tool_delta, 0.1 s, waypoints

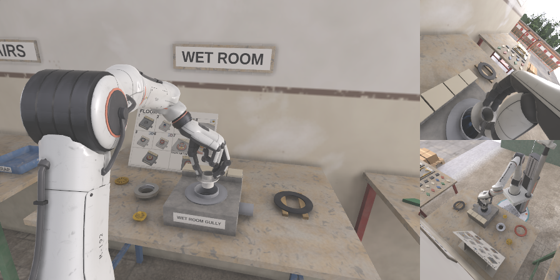R 3 386 736, 2 100 -1, 100 -2 4, 32, tips 21 39 176, 34 92 178, 9 94 177, -14 60 80, -31 60 72. Base. Camera 548, 1 35 94, 100 -3 0

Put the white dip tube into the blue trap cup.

R501497502501500500486t502520495i498489497m499491497r500500500l501500500 B500500500
